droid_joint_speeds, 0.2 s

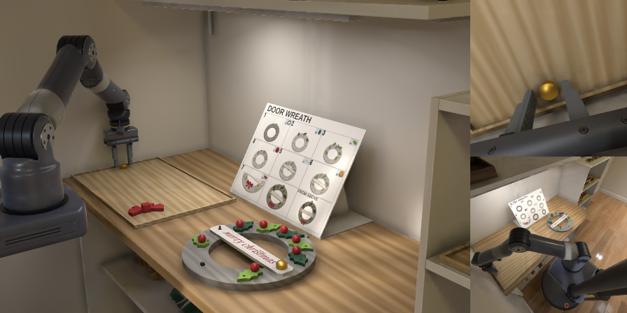R joints -47 70 51 0 60 -39, 472 446 828, 0 0 -100, -100 7 0, 38. Torso joints 538. Base. Camera -245 -1414 1460, 51 80 -30, 84 -54 -3

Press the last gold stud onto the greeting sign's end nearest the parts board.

[0.00, 0.05, 0.00, 0.00, -0.05, 0.00, 0.65, 0.000, 0.000, 0.000, 0.00]
